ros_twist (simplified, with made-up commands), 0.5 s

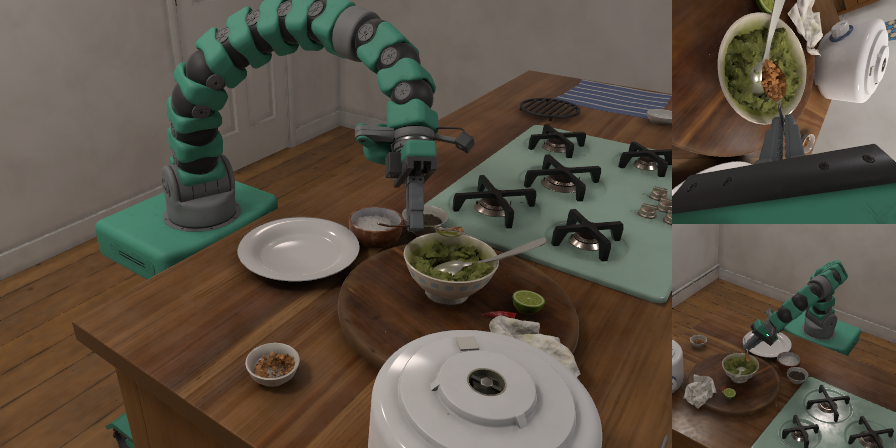R 660 -78 1043, 40 -53 -75, 54 -53 66, 5. Camera 1066 -813 1509, -53 69 -49, 79 61 0

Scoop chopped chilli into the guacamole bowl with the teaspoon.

twist: {linear: {x: 0.007, y: 0.006, z: 0.023}, angular: {x: -0.69, y: 0.11, z: 0.16}}
gripper: {position: 0.000}
